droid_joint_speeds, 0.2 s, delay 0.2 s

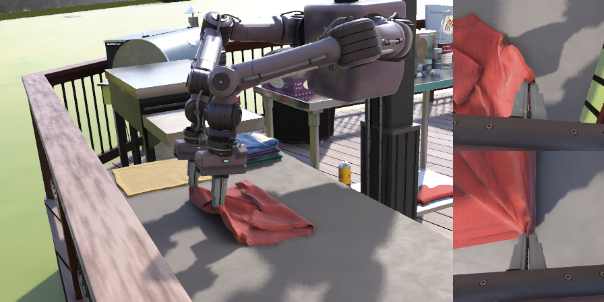R joints 99 5 -122 74 -59 8 71, 567 -20 852, 15 0 -99, 99 0 15, 2. L joints 98 39 -111 79 -69 4 40, 598 253 897, 15 0 -99, 99 -1 15, 2. Torso joints 719. Base. Camera 991 1312 1375, -35 -89 -30, -92 39 -7

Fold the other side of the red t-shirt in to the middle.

[0.04, 0.07, 0.02, 0.24, 0.01, -0.20, 0.13, 1.00, 0.03, 0.25, 0.04, 0.42, 0.05, -0.21, 0.15, 1.00, 0.000, 0.000, 0.000, 0.00]
